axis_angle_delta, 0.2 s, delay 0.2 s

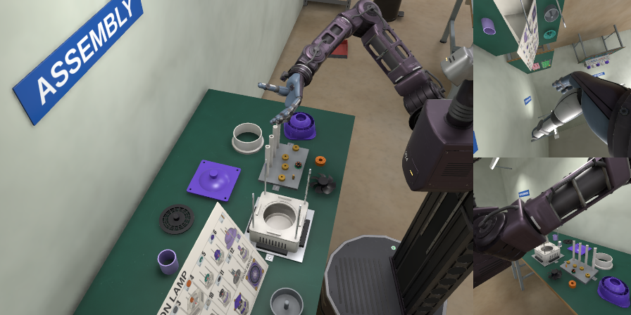R 533 -7 472, 82 52 23, -34 78 -53, 81, tips 13 -10 103, 18 89 104, 3 90 105, -11 90 102, -24 88 86. Base. Camera 548 762 1124, 6 -67 -74, -100 -5 -3

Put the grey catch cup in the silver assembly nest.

position: 2.6 -2.9 -5.5; rotation: 0.51 0.78 -0.37 74.0; thumb: 0.0 0.0 0.0; ring: 0.0 0.0 0.0
